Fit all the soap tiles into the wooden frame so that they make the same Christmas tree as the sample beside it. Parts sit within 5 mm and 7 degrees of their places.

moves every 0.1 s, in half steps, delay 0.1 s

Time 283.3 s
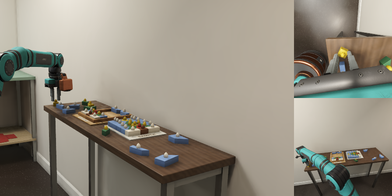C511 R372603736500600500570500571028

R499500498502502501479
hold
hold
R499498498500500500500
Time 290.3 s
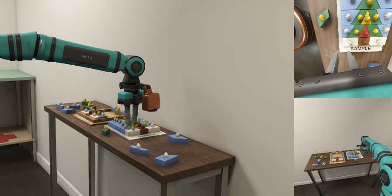C511 R488592579500600501571500570028

R529506334498486499500
R528508338498486499500
R526506354499488498500
R522504380
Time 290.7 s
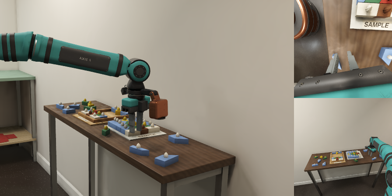C511 R493594554500600500566500575028

R514502415498494499500
R507500450
hold
hold
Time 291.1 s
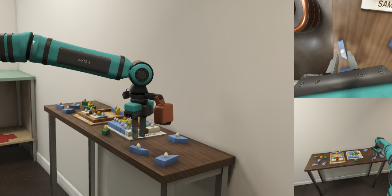C511 R495595544500600500564500577028

R498498499
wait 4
R497498503
hold
hold
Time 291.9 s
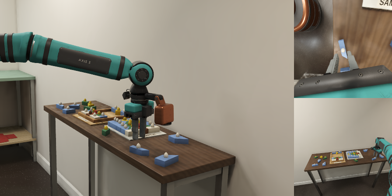C511 R495595544500600500564500577028

R498498501
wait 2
R498520501502500499500
R498542501
R498550501
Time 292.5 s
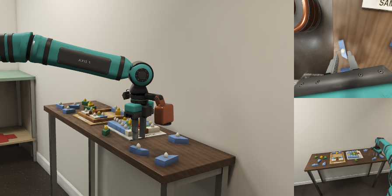C511 R495596544500600500564500577028

R498542501
R498526499
R498514499
hold
